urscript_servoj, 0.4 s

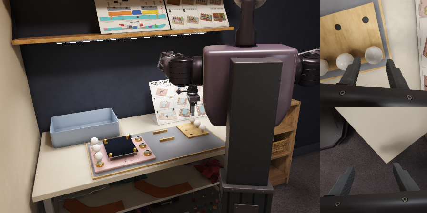R joints 102 46 -117 105 -71 4 66, 462 -219 921, 0 0 -100, 99 -14 0, 69. L joints 88 21 -109 54 -72 10 45, 612 193 881, 0 0 -100, 99 17 0, 46. Torso joints 761. Base. Camera -868 169 1459, 93 14 -34, 14 -99 -4
servoj([1.7846, 0.8086, -2.0355, 1.8363, -1.2320, 0.0619, 1.1469]) # right
rq_move(95) # right
servoj([1.5431, 0.3590, -1.9109, 0.9489, -1.2635, 0.1749, 0.7884]) # left
rq_move(148) # left
set_torso([0.761])
set_base([0.000, 0.000, 0.0000])

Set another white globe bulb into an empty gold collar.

servoj([1.4661, 0.3145, -1.9297, 0.8580, -1.2009, 0.1694, 0.7604]) # left
set_base([0.000, 0.000, 0.0003])
